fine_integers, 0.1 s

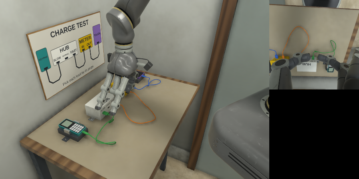R 509 195 164, 0 1 -100, -51 86 1, 20, tips 0 -23 158, 30 124 157, 0 20 160, -30 122 159. Base. Camera -57 481 591, 73 -42 -54, -51 -86 0
50859,19496,16406,-8303,30247,177,1984,0,-2270,15828,3034,12422,15743,0,2044,16030,-3034,12228,15919,0,0,0

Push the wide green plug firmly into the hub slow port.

50244,19047,17394,-8339,30354,81,2026,0,-2272,15836,3034,12482,15674,0,2056,16023,-3034,12548,15678,-7,0,-2
